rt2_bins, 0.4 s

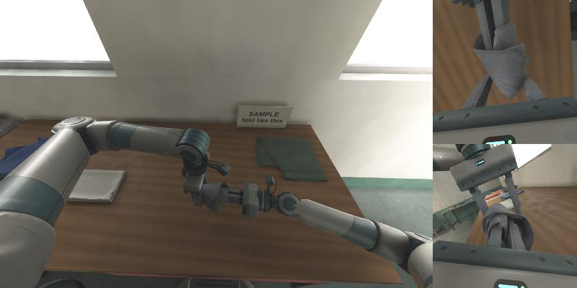R 404 36 916, 16 99 -7, 86 -17 -49, 12. L 409 69 895, 0 0 -100, -99 16 0, 66. Base. Head 2 46. Camera 135 2 1446, 69 2 -72, 4 -100 0

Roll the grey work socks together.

0 128 128 128 128 128 128 231 128 127 128 128 128 128 124 128 128 128 128 128
